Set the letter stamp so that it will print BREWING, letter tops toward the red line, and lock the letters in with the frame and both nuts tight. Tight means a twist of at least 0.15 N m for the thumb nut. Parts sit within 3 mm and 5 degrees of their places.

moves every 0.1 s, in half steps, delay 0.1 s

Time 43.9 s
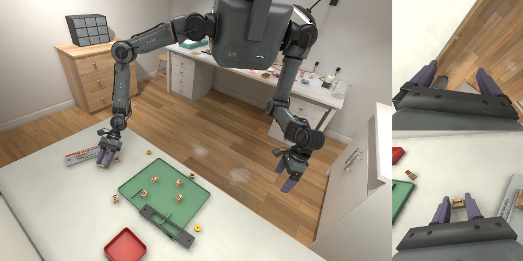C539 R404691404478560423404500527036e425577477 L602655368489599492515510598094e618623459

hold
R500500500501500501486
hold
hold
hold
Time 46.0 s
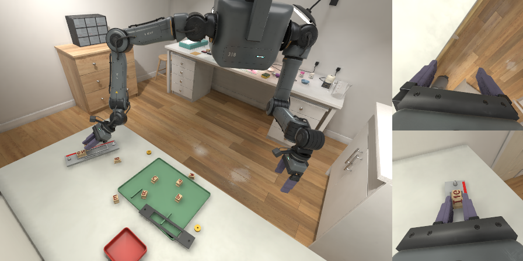C539 R377681424428557460443485581025e422565477 L602655368489599492515510598094e618623459

hold
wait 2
R500500500503502497500
R500502500505502494500
R500510497504502496500
R500520500
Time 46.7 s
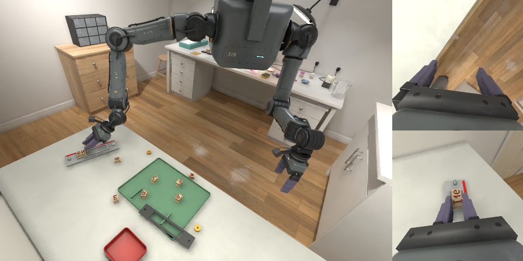C539 R377681423430560462443485581025e421564477 L602655368489599492515510598094e618623459

R500522500
R500520500
R499514499
R499512499
R499508499
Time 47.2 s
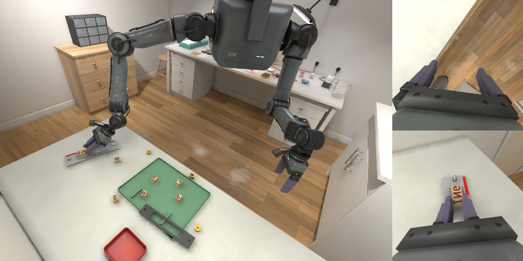C539 R377686423430560463444485581025e423569477 L602655368489599492515510598094e618623459

R501506499
R501504499
R501502499499500499500
R500502500487500491500
R496504502477500484500
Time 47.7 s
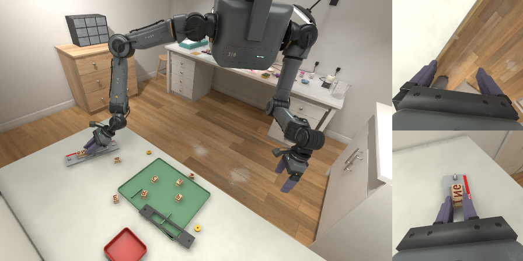C539 R377688423430561462444487582025e423571477 L602655368489599492515510598094e618623459

R494504500482500490500
R496502499
R496500499
hold
R497500500e501498493
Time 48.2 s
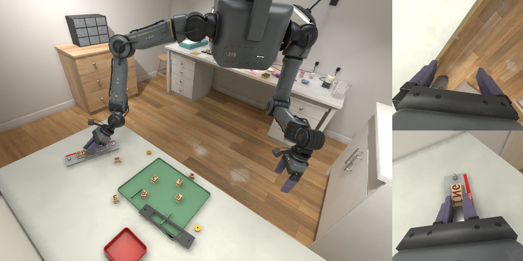C539 R377689423434561455443499582025e423571478 L602655368489599492515510598094e618623459

R499500501
hold
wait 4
R500500500500500500514
R500500500500500500511
hold
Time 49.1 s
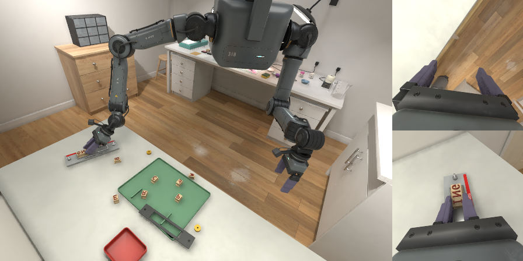C539 R377689423434561455443499582025e423571477 L602655368489599492515510598094e617623459

hold
hold
hold
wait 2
R504474498
R517454496500498500500
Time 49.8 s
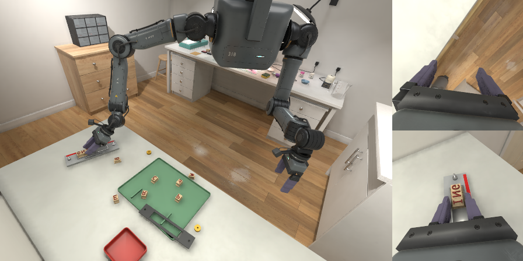C539 R377688423434561455443499582036e423571477 L602655368489599492515510598094e617623459

R550464489500490500500
R590488481501484499500
R609500478501484499500
R606500475499484499500
R605502476499482499500
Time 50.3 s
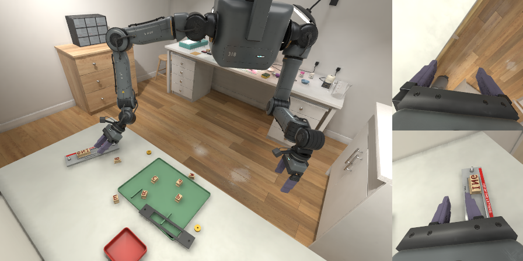C539 R397682419440562449434499575036e421564477 L602655368489599492515510598094e618623459

R607502478500482500500
R608502479500482500500
R608502476500482500500
R607500478500482500500
R607500478500482497500
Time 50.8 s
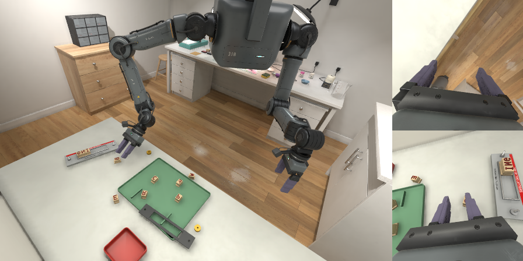C539 R427682413450562440423499563036e424572477 L602655368489599492515510598094e617623459

R607502478500482497500
R608502476500482500500
R608500479500482500500e527552482
R608500479500482500500
R605500476500482500500
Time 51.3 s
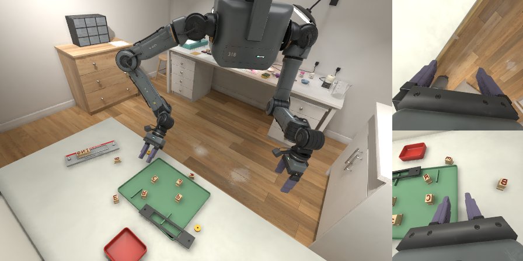C539 R457682407461563433413499549036e430585474 L602655368489599492515510598094e618623459

R608502479500482500500
R609502480500484500500
R608500479500484500500
R607500478500482497500
R607502478500482497500
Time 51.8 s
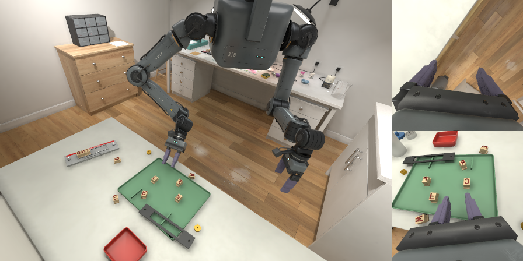C539 R487682401473563427406499534036e441600470 L602655368489599492515510598094e618623459

R605502479500482500500e551542473
R601502481500484500500e551536473
R574508486500488500500
R544514494501492499500
R517512499
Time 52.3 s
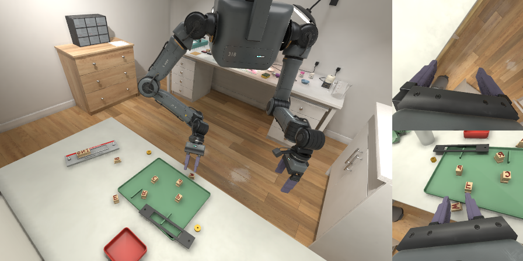C539 R511683396484563424402500521036e454610464 L602655368489599492515510598094e618623459

hold
R500500500500500500500
hold
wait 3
R501512499
R503524497
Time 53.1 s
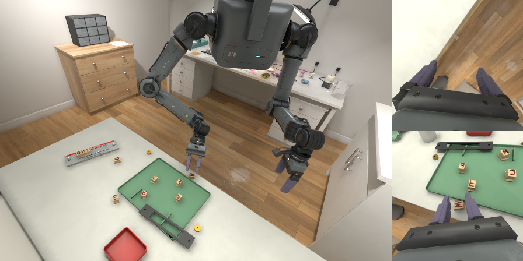C539 R513685396485564425402500520036e455611464 L602655368489599492515510598094e617623459

R501528499
R500526500
R500520500
R501512499
hold
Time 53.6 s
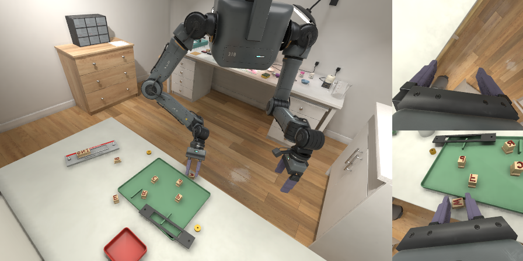C539 R513691396485564425402500520036e457613464 L602655368489599492515510598094e617623459

hold
R500500500500500500485
hold
hold
hold
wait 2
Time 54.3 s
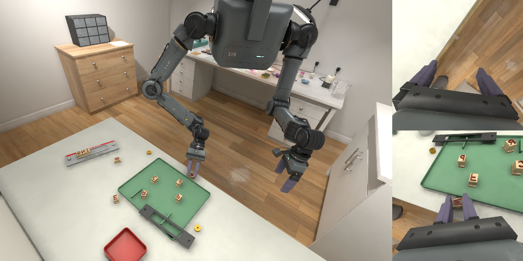C539 R513692396485564425402500520025e458613464 L602655368489599492515510598094e617623459

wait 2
R499474501
R490448502
R461444508501506501500
R429454516500512503500
R408474522500516503500
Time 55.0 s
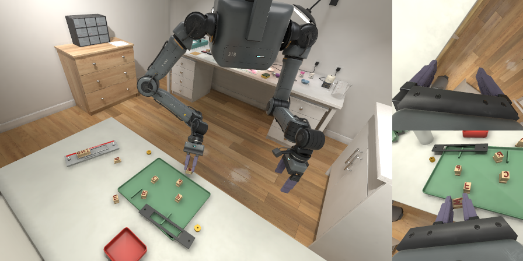C539 R507682397482564425403499523025e453609465 L602655368489599492515510598094e617623459

R396492522500518503500e451458515
R392498524500518503500e451456515
R392500524500518503500e454454518
R394500525502518504500
R394500525502518504500
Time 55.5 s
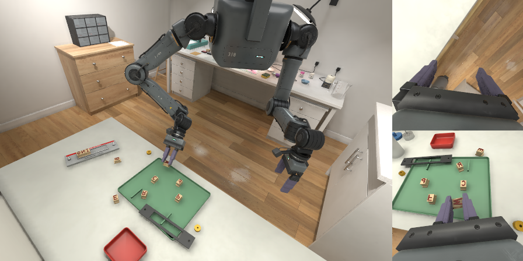C539 R478679404468564430408497539025e439598470 L602655368489599492515510598094e617623459

R394500525500518503500
R392500524500518503500
R394500525503518503500
R395500524503518503500
R395500526503518503500
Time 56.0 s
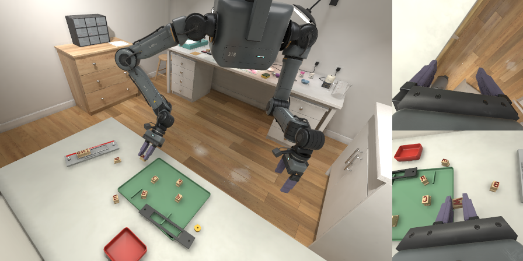C539 R449679410455563437416494554025e429583475 L602655368489599492515510598094e617623459

R395498526503518503500
R395498526501518501500
R395500524501518501500
R396500525503518503500
R395498526503518503500
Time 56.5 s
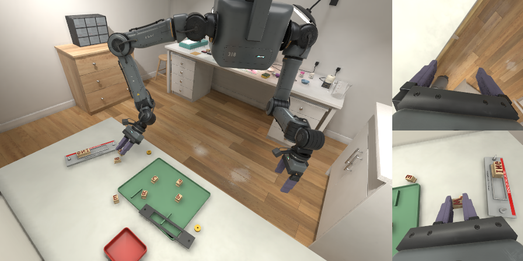C539 R416679418442563448428491568025e422567477 L602655368489599492515510598094e617623459

R395498526503518503500
R395500526501518501500
R396500525503518500500
R403500523504516501500
R427504518503512503500
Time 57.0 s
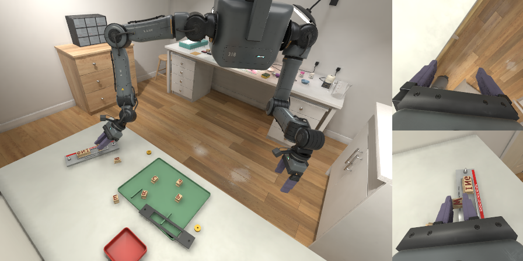C539 R390679424435563458439488578025e421561478 L602655368489599492515510598094e617623459

R457510512501508501500
R481508507
hold
hold
hold
hold
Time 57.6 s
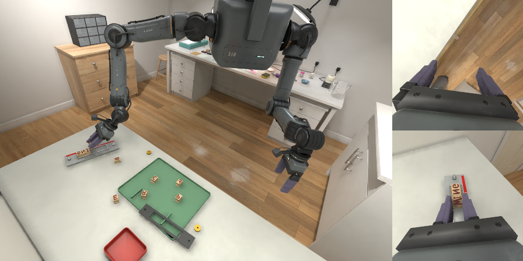C539 R381681427432563462443487581025e421561477 L602655368489599492515510598094e617623459

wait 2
R500510500499500499500
R500520497
R501524499
R501520499
R499514499
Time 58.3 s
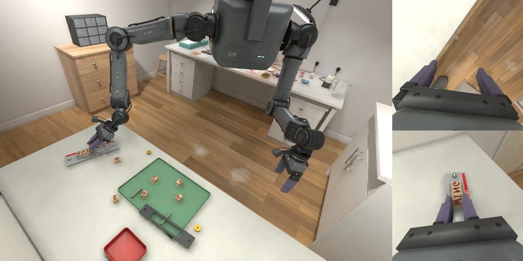C539 R382684426432563462443488581025e421565477 L602655368489599492515510598094e617623459

R499512499
R499508499
R500506500
R501504499
R503504497497500497500
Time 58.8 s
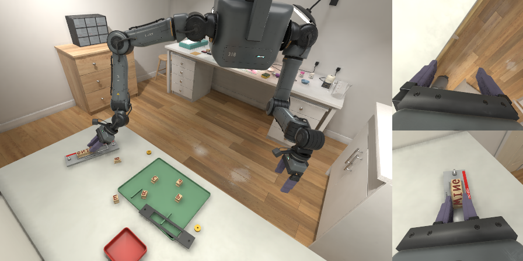C539 R381687426432563462443488581025e422568477 L602655368489599492515510598094e617623459

R500504500487500491500
R497506503478500485500
R496504502484500488500
R494502497
hold
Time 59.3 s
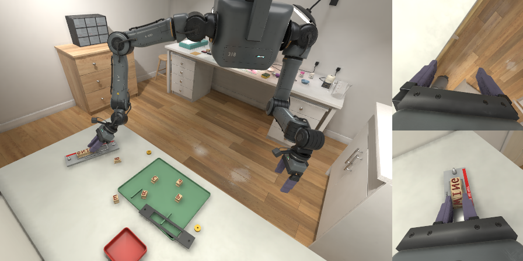C539 R381688426437564455442501582025e422568478 L602655368489599492515510598094e617623459

hold
R499500499
R500500500
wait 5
R500500500500500500514
R500500500500500500511
hold
hold
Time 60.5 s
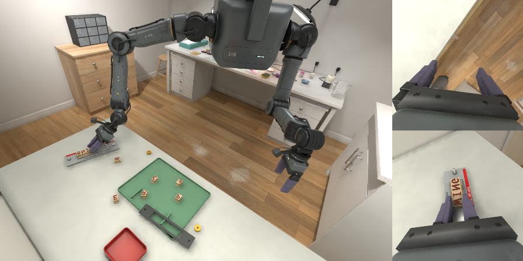C539 R381688426438564455442502582025e422568478 L602655368489599492515510598094e617623459

hold
hold
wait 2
R503476497
R508456488
R525464461500502500500
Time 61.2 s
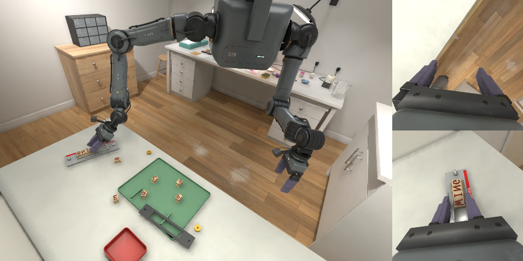C539 R381685426438564455442502582036e422566478 L602655368489599492515510598094e617623459

R549486434500504500500
R563498419500506500500
R561498418500506500500
R558498418500506503500e513534471
R558500418500506503500e517540469
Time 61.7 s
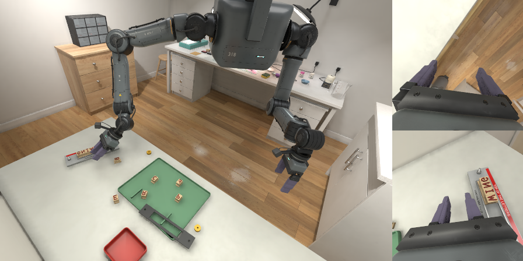C539 R395681407435563457446502584036e422567475 L602655368489599492515510598094e618623459

R560500416500506500500
R558500421500506500500
R560500419500504500500
R560500419501504501500
R560498419501506501500
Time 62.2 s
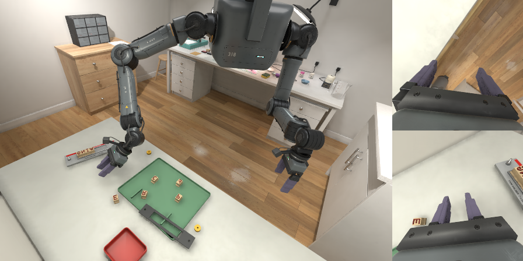C539 R411681384433563461450501587036e428579466 L602655368489599492515510598094e618623459

R560500419499506501500
R558502421499506501500
R553504427500506500500
R540510447
R521516471
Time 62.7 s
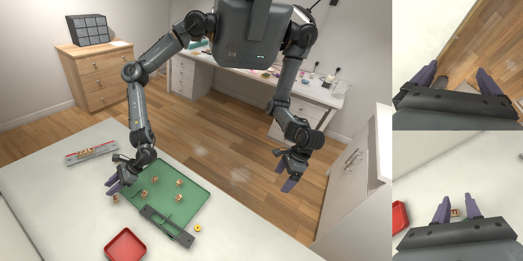C539 R427682363430563465455500589036e441593452 L602655368489599492515510598094e618623459

R508512491
R503504497
hold
hold
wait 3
R500514500
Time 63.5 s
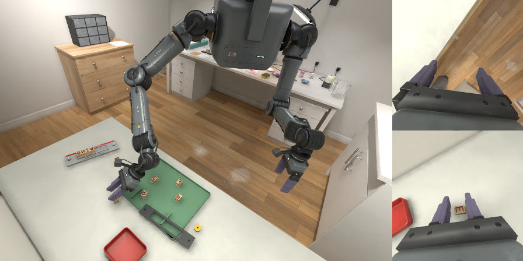C539 R429684360430562465455500589036e445595449 L602655368489599492515510598094e617623459

R500528500501502501500
R501530499
R501526499
R500518500
R500512500
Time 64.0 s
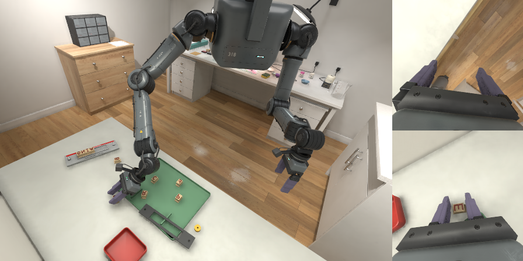C539 R429691360430562466456499590036e449598446 L602655368489599492515510598094e618623459

R500506500
hold
hold
R500500500500500500486
hold
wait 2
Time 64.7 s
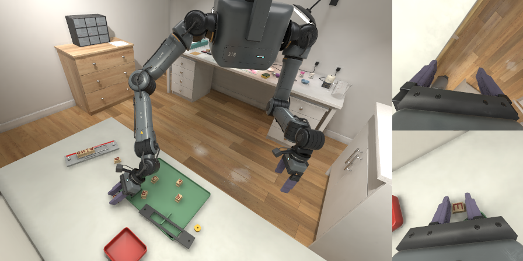C539 R429692360430562466456500590036e450599446 L602655368489599492515510598094e617623459

hold
hold
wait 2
R500484500
R500468500
R497464500
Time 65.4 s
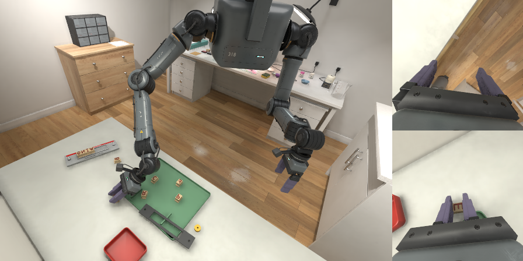C539 R429689360430562466456500590025e450598446 L602655368489599492515510598094e617623459

R500472500
R500484500
hold
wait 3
B499499500
B497496502
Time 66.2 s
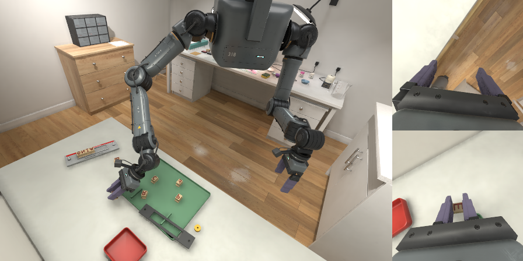C539 R429684360430562466456500590025e446596448 L602655368489599492515510598094e617623459

B494492505
B490488508
B486484511
B483480513
B480477515
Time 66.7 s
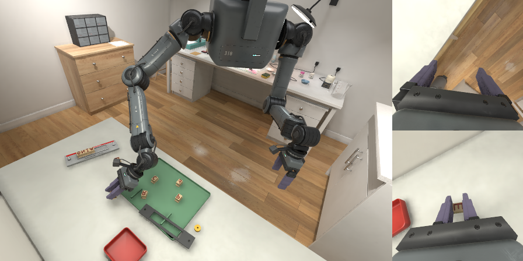C539 R426684361431562464453500589025e440596450 L599655374489599492512510599094e611623467

B477473518
B475469521
B472466523
B469463524
B467460526
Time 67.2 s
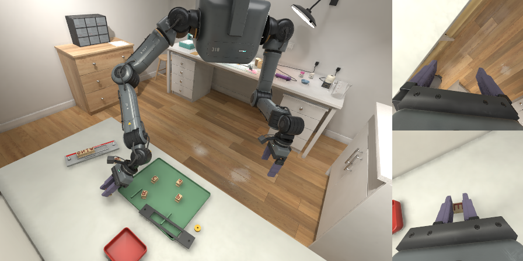C539 R420684363433562459448500585025e429596453 L592655388489599491505510599094e599623480

B465457528
B463455530
B461452532
B459450533
B458448534
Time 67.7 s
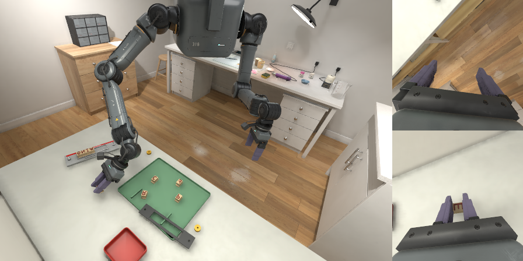C539 R411684366438562452438500579025e409596456 L578655410490599490494510599094e575623502

B457447535
B456446536
B455444537
B454443537
B454444537
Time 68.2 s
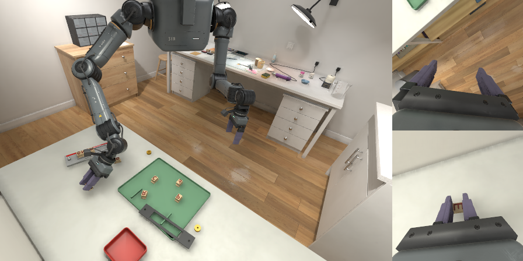C539 R397684368446562443427500569025e379596456 L556655436492599488479510597094e535623530

B454444537
B454444537
B455444537
B456445536
B457446535
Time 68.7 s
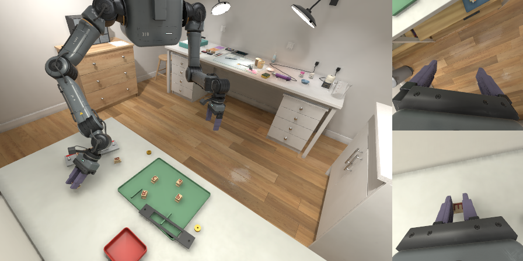C539 R383684368455562436418499557025e354596453 L531655459494599487466510593094e497623548

B457448534
B458449533
B460451532
B462454531
B464457529
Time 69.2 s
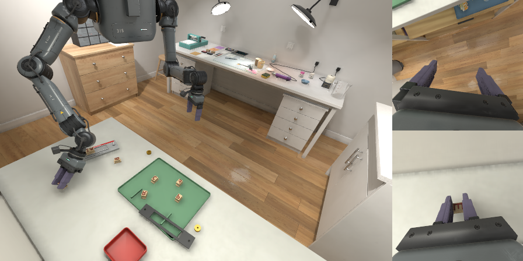C539 R372684367463562431412499547025e335596448 L508655474495599487455510589094e468623557

B467459527
B469461525
B471465523
B473469521
B476472519
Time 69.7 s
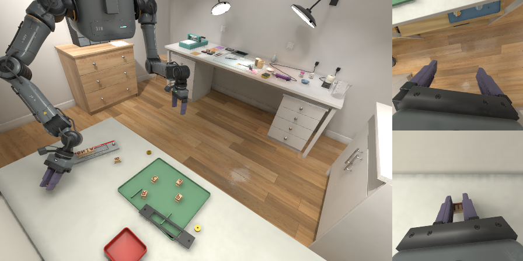C539 R363684364470562428408500538025e318596442 L487655484497599486446510584094e439623563

B479475517
B483479514
B486483511
B489487509
B492491506
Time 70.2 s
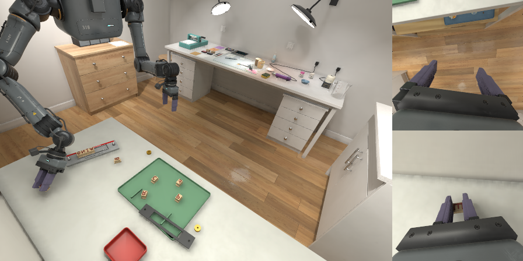C539 R358684362474562426405500532025e308596437 L475655490498599486441510580094e422623566

B496495503
hold
hold
hold
hold
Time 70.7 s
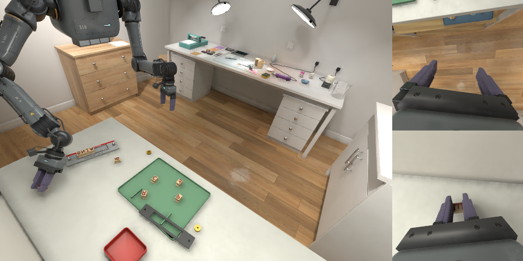C539 R357684362475562426405500531025e306596436 L473655491498599486440510579094e418623566

R506480508500490500500
R514464518500476503500
R521474533500458503500
R532492548500442503500
R534500558500436506500
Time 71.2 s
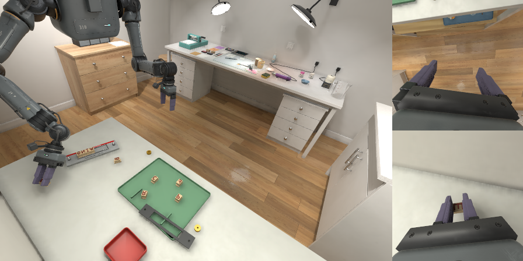C539 R360679366488562422401498513025e299589433 L472655491498599486440510580094e418623566

R534502561500434506500
R537500560499434504500
R537500560497434503500
R537500563497432503500
R534500563497432503500
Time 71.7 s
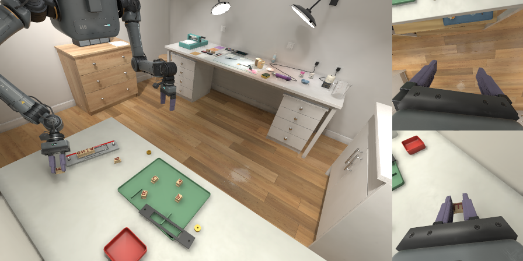C539 R370679383533562429412493454025e292579430 L472655491498599486440510580094e418623566

R534500563497432503500
R534500566496432502500
R533500568496434502500
R533500568496434502500
R530502568496432502500
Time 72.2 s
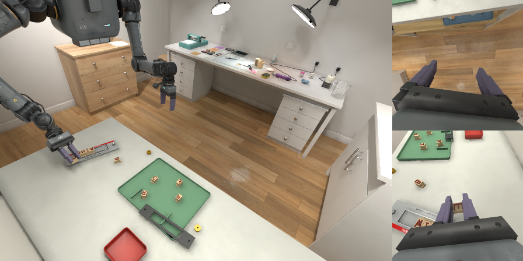C539 R379679401567562459457489411025e288574430 L472655491498599486440510580094e418623566

R527502568497432500500
R527500568497432500500
R527500568497432500500
R526502570497434500500
R523502567496436499500
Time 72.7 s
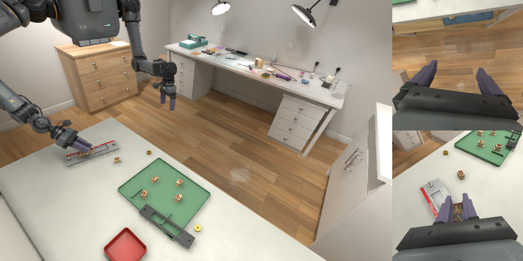C539 R386679421579562505519485403025e291573428 L472655491498599486440510580094e418623566

R518506554497448500500
R513510536499462499500
R505508518500480500500
hold
R500500500
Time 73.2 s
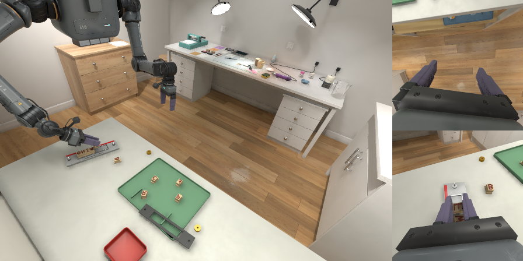C539 R390681433571561535556482419025e299574425 L473655491498599486440510580094e418623566

hold
hold
hold
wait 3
R501502501
hold
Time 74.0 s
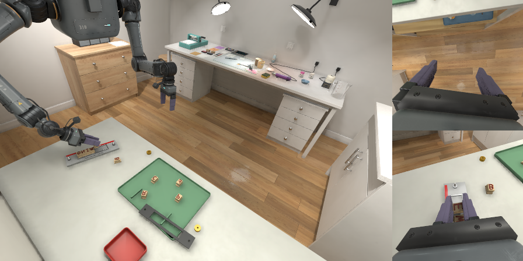C539 R390681433570561536556483419025e299574425 L472655491498599486440510580094e418623566

hold
hold
R499508499500498500500
R499516499503498500500
R500520500e517510499
